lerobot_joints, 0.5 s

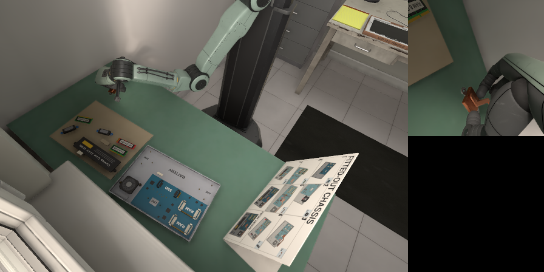R joints 30 29 93 -46 -102 18, 500 -416 56, -43 -15 -89, 26 -96 4, 15, tips 22 33 129, 24 79 131, 8 54 75, -14 52 68. Torso joints 514. Base. Camera 991 291 836, -52 -24 -82, -51 86 7
{"j1.pos": 29.6, "j2.pos": 29.3, "j3.pos": 93.2, "j4.pos": -45.9, "j5.pos": -102.4, "j6.pos": 17.7, "grip.pos": 13, "thumb_x.pos": 22.4, "thumb_y.pos": 32.8, "thumb_z.pos": 128.8, "index_x.pos": 23.5, "index_y.pos": 79.3, "index_z.pos": 130.7, "middle_x.pos": 8.4, "middle_y.pos": 54.4, "middle_z.pos": 75.4, "ring_x.pos": -14.2, "ring_y.pos": 52.0, "ring_z.pos": 67.7, "t1.pos": 514.0, "forward.pos": 0.0, "left.pos": 0.0, "turn_left.pos": 0.0}

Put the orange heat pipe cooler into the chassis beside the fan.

{"j1.pos": 18.2, "j2.pos": 28.3, "j3.pos": 98.4, "j4.pos": -44.9, "j5.pos": -103.0, "j6.pos": 11.1, "grip.pos": 0, "thumb_x.pos": 23.5, "thumb_y.pos": 48.8, "thumb_z.pos": 121.7, "index_x.pos": 26.1, "index_y.pos": 63.5, "index_z.pos": 123.4, "middle_x.pos": 8.4, "middle_y.pos": 54.5, "middle_z.pos": 75.4, "ring_x.pos": -14.2, "ring_y.pos": 51.5, "ring_z.pos": 67.6, "t1.pos": 514.0, "forward.pos": -0.2, "left.pos": 0.0, "turn_left.pos": 0.0}
